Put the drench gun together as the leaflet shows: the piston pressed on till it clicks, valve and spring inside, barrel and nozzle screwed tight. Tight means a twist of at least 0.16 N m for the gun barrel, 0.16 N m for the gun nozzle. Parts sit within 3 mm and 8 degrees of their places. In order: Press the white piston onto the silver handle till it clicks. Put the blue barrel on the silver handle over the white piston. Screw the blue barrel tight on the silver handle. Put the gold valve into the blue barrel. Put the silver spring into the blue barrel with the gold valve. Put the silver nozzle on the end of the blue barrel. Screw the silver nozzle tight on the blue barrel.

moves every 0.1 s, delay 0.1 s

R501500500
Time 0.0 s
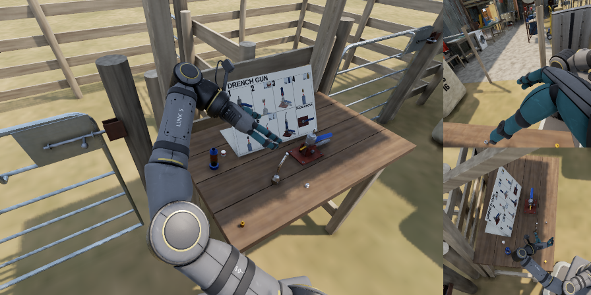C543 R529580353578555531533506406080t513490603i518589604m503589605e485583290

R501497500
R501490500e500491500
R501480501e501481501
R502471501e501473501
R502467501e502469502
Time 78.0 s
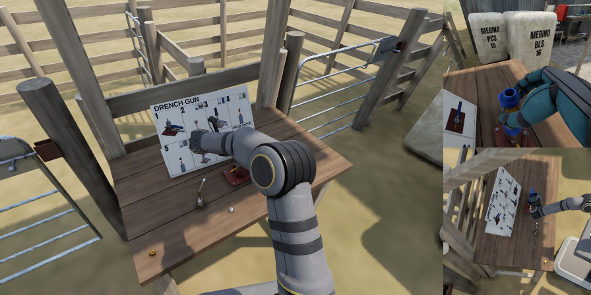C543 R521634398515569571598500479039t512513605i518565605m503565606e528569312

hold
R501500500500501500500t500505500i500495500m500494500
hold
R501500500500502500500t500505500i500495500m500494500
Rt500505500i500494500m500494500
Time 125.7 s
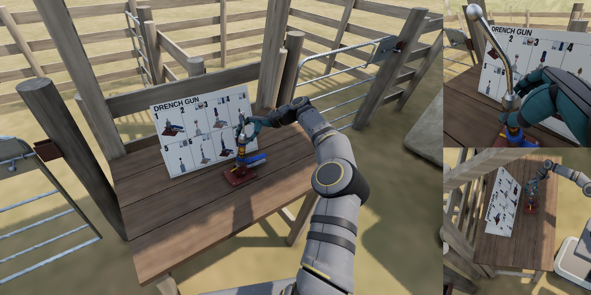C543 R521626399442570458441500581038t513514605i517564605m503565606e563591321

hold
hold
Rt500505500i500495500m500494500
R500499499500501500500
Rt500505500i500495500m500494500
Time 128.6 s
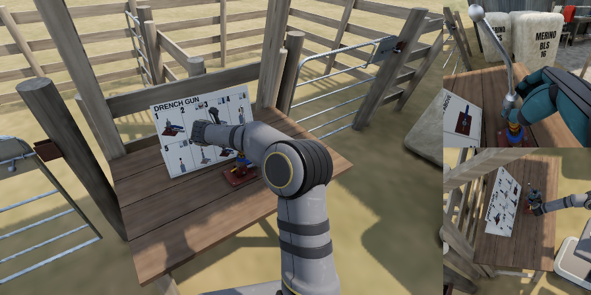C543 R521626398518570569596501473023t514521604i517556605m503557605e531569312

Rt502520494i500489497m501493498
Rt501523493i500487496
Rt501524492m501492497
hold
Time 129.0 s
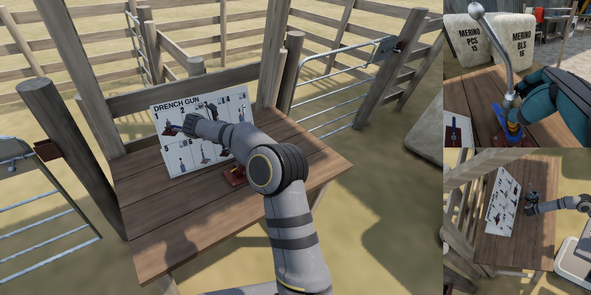C543 R521626398528571565592500460022t515521604i519555605m504556605e527574316

Ri498487495
Rt500518495i498490497m500494499
Rt500506499i500497499m500498500
R500498498500498500500t500499500i501501500m500501500
R501499498500493500500t500499500i501501500m500502500
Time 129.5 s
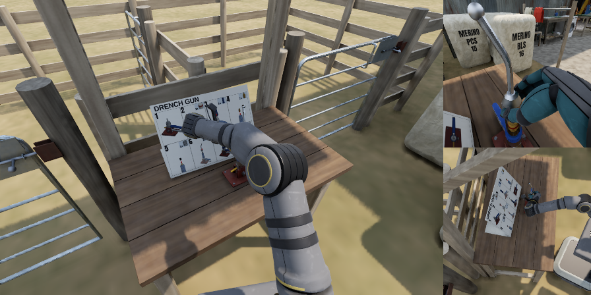C543 R521626398529570565592500460024t515519605i518556605m504556606e527574316

R502498499501486500500t500499499i500502500m500502499
R503499499501476500500t500499500i500502500m500503500
R505499500500467500500t499495500i500506500m500506500
R506499500500457500500t498495500i499506500m500506500
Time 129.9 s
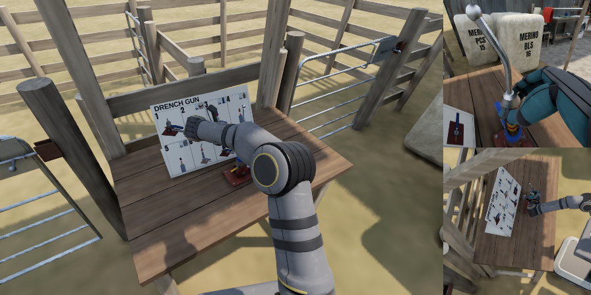C543 R521626398518570569597500475029t515517604i519559605m504559605e532567311

R507499501500448500500t498497500
R507499501500441501500
R506500501500438500500
R505500501499441500500
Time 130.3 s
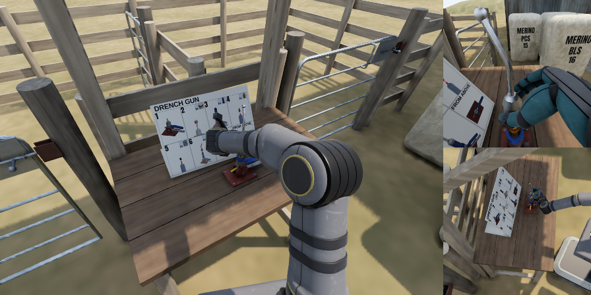C543 R521626399479569569595500530038t513514605i518564605m504565605e540556296

R504502500499446500500e528494481
R503503501498449500500e548507496
R504503502498447501500
R504499505499442501500
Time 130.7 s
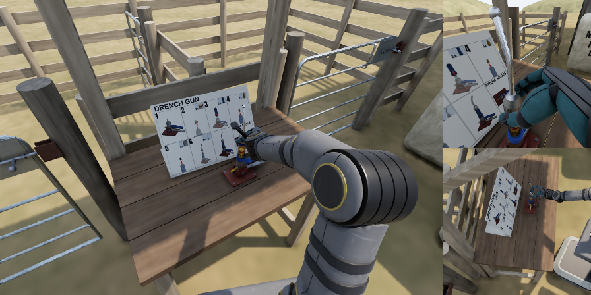C543 R520627399444570544562500579038t513514605i518564605m504565605e552556293

R505495507500439502500
R506494508502438502500
R505497507501442502500
R503500506501448501500
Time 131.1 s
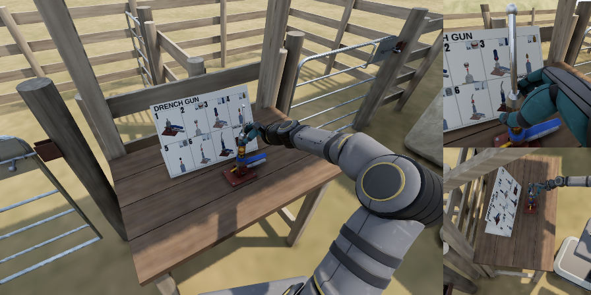C543 R520625399428570495493501600038t513514605i518564605m504565605e571571302

R502502505500457501500
R501503504500467500500
R500502502500479500500
hold
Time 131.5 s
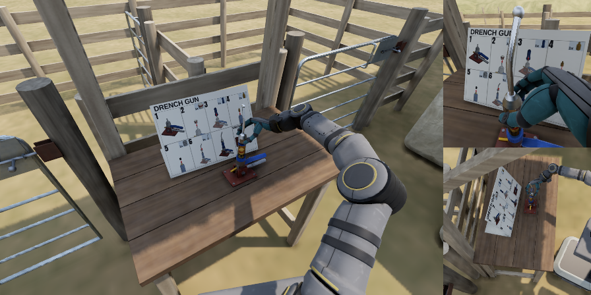C543 R521626399435569468456500590038t513514605i518564605m504565605e569585315

hold
hold
hold
R501499500t500504500i500497500m500498500
R501499500500501501500t500506500i500495500m500495500
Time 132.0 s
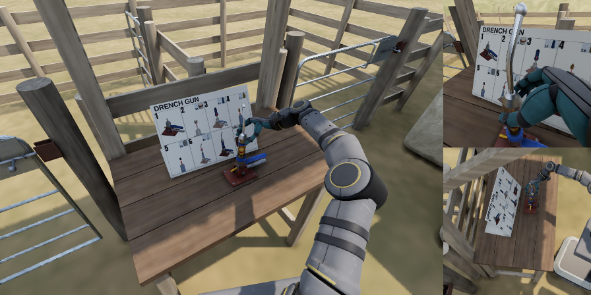C543 R521626399438570464451500587037t513514605i518564605m504564605e568587317

Rt499506500i500495500
R500499500500502500500t499505500i500495500m500495500
R500499500500502500500t500504500i500495500m500495500
Rt500502500i500497500
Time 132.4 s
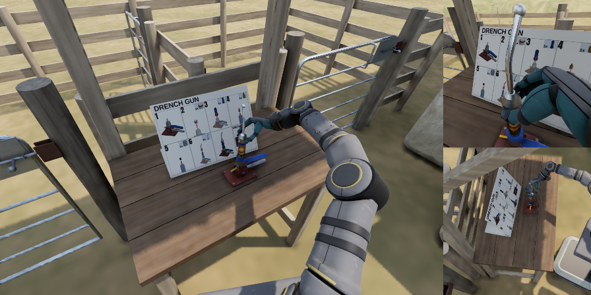C543 R521626399437569465452500588026t513520605i518559606m504559605e569586316

R500500500500502500500t500504499m500499500
R500500499500503500500t501513497i499492498m500497499
R501500499500507500500t502522493i499486496m500494498
R501499499500514500500t503524492i499484495m500492497
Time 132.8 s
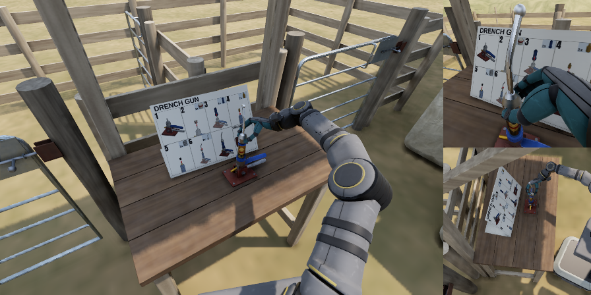C543 R521626399436569467455500589024t512521604i518557605m504558605e569585315

R502499498500523500500t503525492i499484495m500491497
R502499497500533500500
R502499496500544500500
R501499494499553500500t503525491i500485495
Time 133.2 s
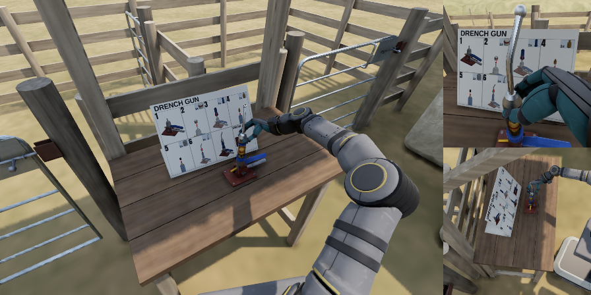C543 R521626399429569488484500599023t512521605i517556605m503557605e572574305

R501500493499561500500
R500502493499564499500
R499501493500563499500e421456477
R499499494501561499500e424470487
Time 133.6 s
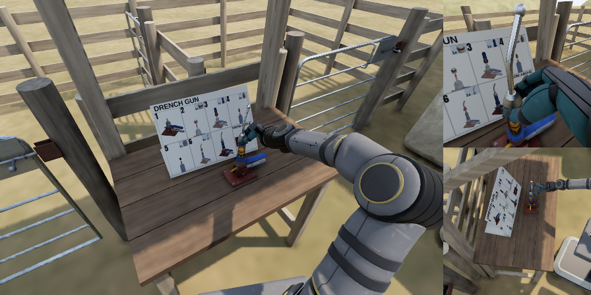C543 R521626399436569534548501588022t512522604i518556605m504558605e557557294

R499498495501561500500e443488500
R498499495500564500500
R497499496499566500500
R495500496498566500500
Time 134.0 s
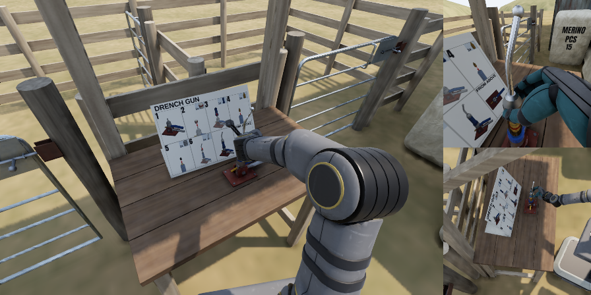C543 R521626399472568568593501538023t511521604i518555605m503557605e542556296

R494500497498563499500
R494500497498557499500
R495500498499548499500
R496500498499538499500
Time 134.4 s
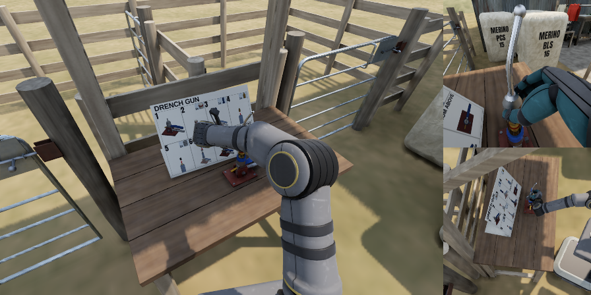C543 R521626398518570570597501474022t512521604i518555605m503557605e532569312

R498500498500526499500
hold
hold
hold
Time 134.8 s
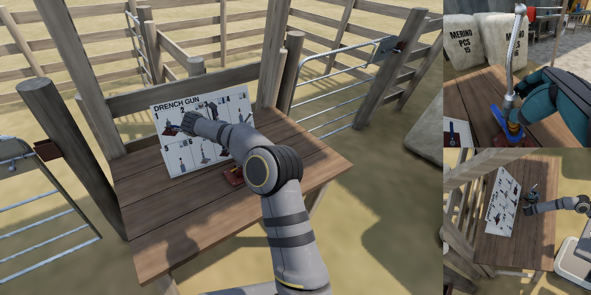C543 R521626398534570564588501453023t513520605i518555605m504556605e526577318

R500499498500500500500
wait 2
Rt502519495i499490497m500495498
R501499498500498500500t501506499i500497499m500499499
R501499498500492500500t500499500i500501500m500501500
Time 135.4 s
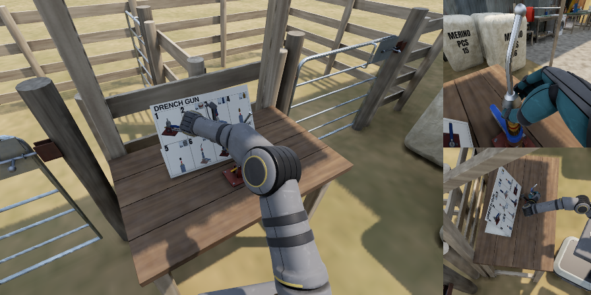C543 R521626398534570563588501452023t513520605i518556605m504556605e526577318

R502499498500485500500t500499500i500501500m500502500
R503499499500475500500t499499500i500502500m500502500
R504499499500466500500t499498500i500502500m500503500
R506499500500455501500t499495499i500506500m500506500
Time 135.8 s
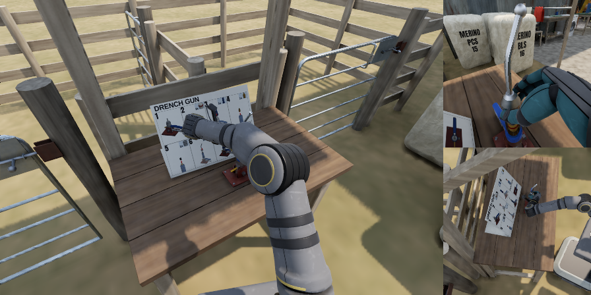C543 R521626398523569568595501468028t513517605i518558605m504559605e531569313

R507499500500446500500t500494499i500506500
R508499500500439500500t500497500
R507500501500435500500
R505500501500437500500t500501500i499501500
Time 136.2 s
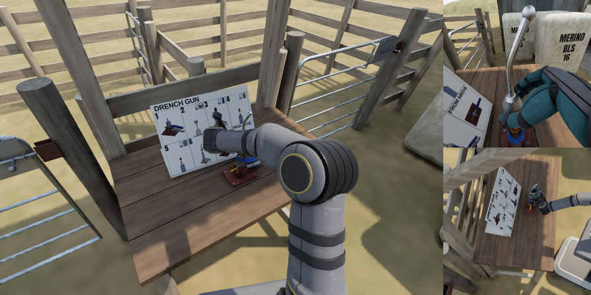C543 R521626399482568571597500525038t513513604i518564605m504564605e541556297

R504502501499440500500e532492476
R503504500498443500500t500501500e553507494
R504503502498442500500e575524507
R505499504499440500500e581539516
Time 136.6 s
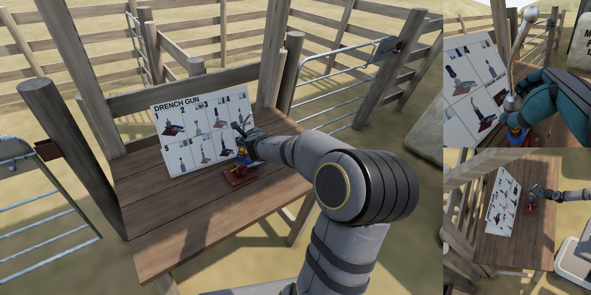C543 R521627399443569544562500579038t513514604i518564605m504564605e554556293

R505494507501437501500
R505494508502437501500
R505498507501441501500
R503501506501447501500
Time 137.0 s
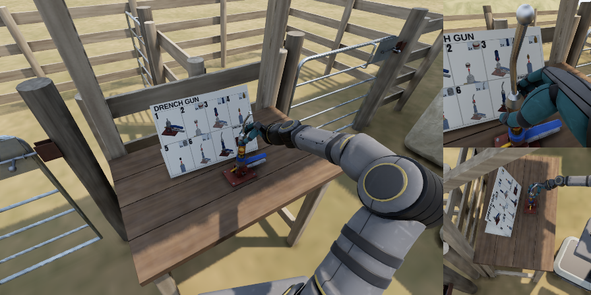C543 R520625399428569499499500600037t513514605i517564605m504564605e571572303

R502502505501457501500
R501503503500468500500
R500502501500481500500
R500501500
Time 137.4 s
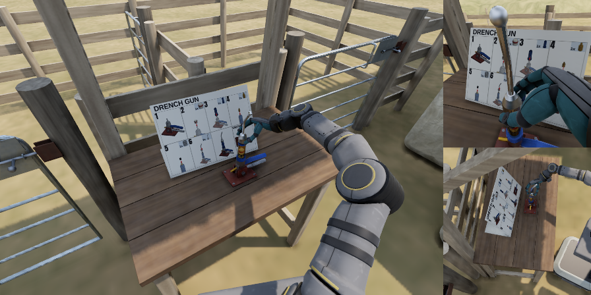C543 R521626399436569467454500589037t513514605i517564605m504564605e569586316

hold
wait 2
Rt500501500i500499500
R500500501500501500500t500505500i500495500m500496500
hold
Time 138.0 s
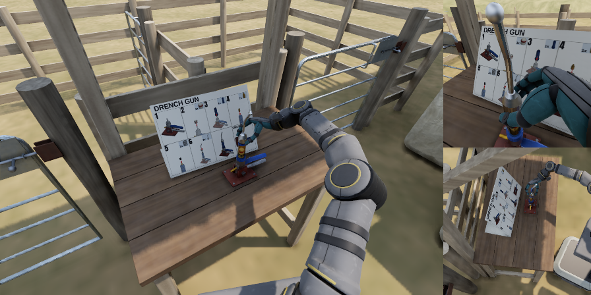C543 R521626399438569464450500586037t513514605i517564605m504564605e568587317

R500500501500502500500t500505500i500495500m500496500
Rt500505500i500495500m500496500
R500499500500502500500t500504500i500495500m500496501
R500499500500502500500t500499500i500499500m500496501
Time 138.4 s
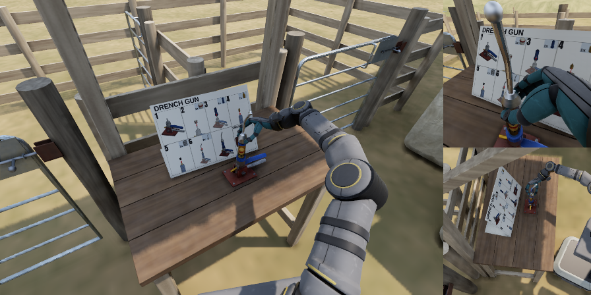C543 R521626399437569465451500587027t513519605i518558606m504559605e569587316

R500499500500503500500t500502499i500498499m500501500
R500499499500507500500t501512497i500492498m500498498
R501499498500513500500t502521494i500487496m500495497
R501499498500523500500t502526492i499483495m500492497
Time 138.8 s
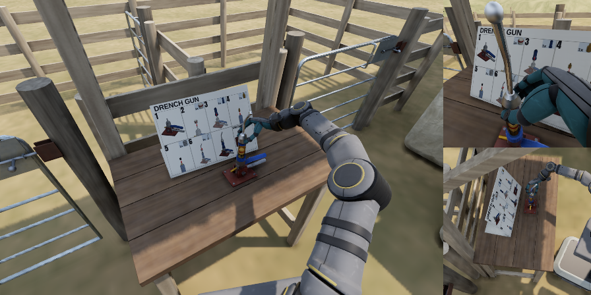C543 R521626399435569468455500589025t513520604i518557605m504558605e570584314

R501499497500533500500i499484495
R501499496500544500500t503524492
R501499494500553500500
R500500493500560500500t505525491m500495498
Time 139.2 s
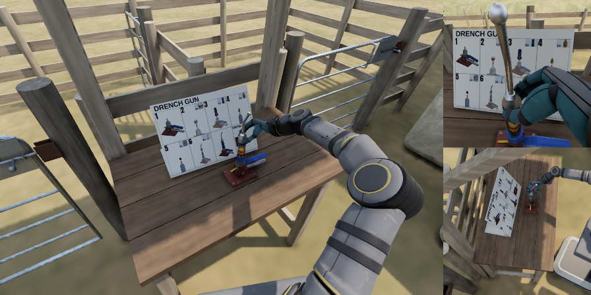C543 R521626399428569498497500600023t511520604i517556605m503556604e571570302

R499502493499564499500
R498501493500563499500e420454477
R498499495501562499500e420468487
R498498496502562499500
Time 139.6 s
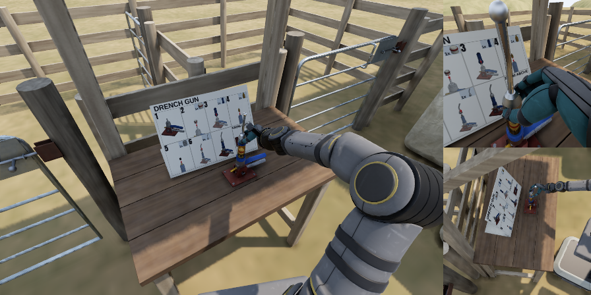C543 R521627399439569539554501584023t512522604i518557605m503557604e551555293

R497498496500565499500
R496499496499566500500
R495500497498566500500
R494500498499562500500
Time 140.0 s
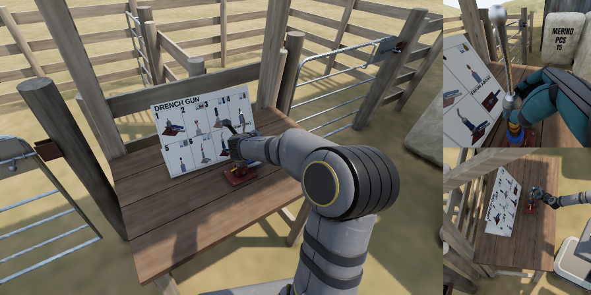C543 R521626399478569570595500530023t511520604i517556605m503556604e540558300

R494500498499556499500
R495500499499547499500
R496500499500537499500
R498500499500525500500
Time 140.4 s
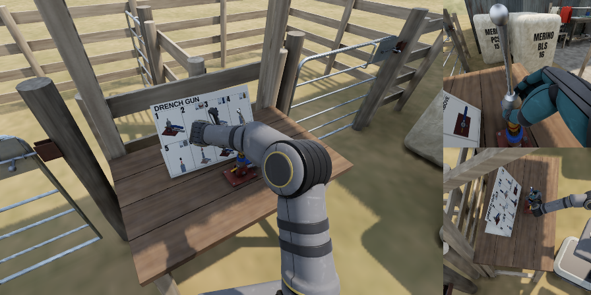C543 R521626398521570568596500470023t512520604i517556605m503556604e530572315

R499500499
hold
hold
hold
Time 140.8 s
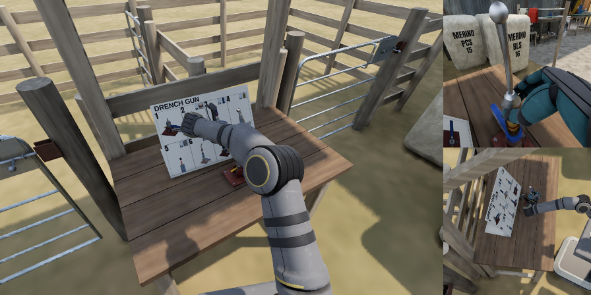C543 R521627398532570564589500455023t513520604i518556605m503556604e526576318

Rt504523493i499486495m501496499
R501499499500498500500t502511498i500494498m500498500
R501499499500493500500t500499500i500501500m499500500
R502499499500486500500m500501500
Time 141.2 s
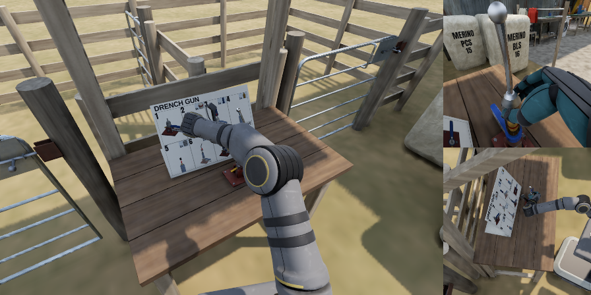C543 R521627398532570564590500456024t513519605i518557605m503556604e527575317

R503499499500476500500t500499500i500502500m500502500
R505499500500466500500t500499500i500502500m500503500
R506499500500455501500t500497500i500504500m500504500
R507499501500446501500t500494500i500507500m500507501
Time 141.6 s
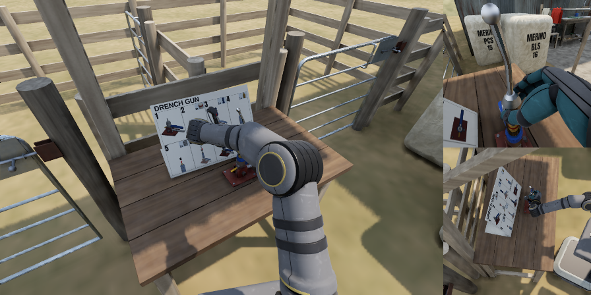C543 R521626399510569571599499487030t513517605i518560606m503559604e534565310

R507499501500439501500i500505500m500505501
R506500501500436500500t500498500
R505500500500438500500
R504502500499442500500t500501500m501501500e532493478
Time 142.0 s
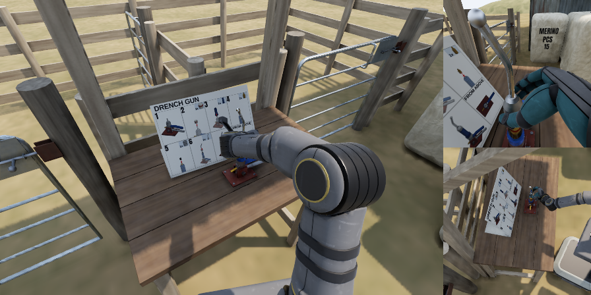C543 R521626400464568563586499551038t513513605i518565606m503564605e542555294

R503504500497444500500e554508494
R503504502497442500500e576525508
R504499505499439501500e581540517
R505494508501436501500e570552528
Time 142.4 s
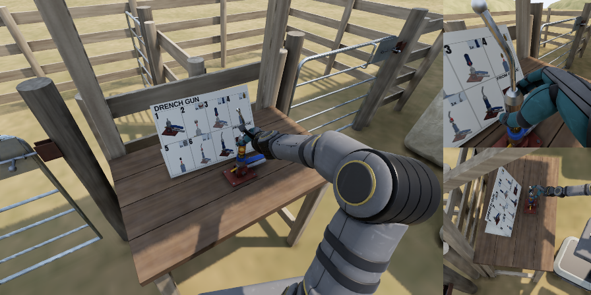C543 R520627399432570522532501595038t513514605i518565606m504565605e560559295

R506495508501437502500
R505498507501441501500
R503501506500448501500
R502502504500458500500
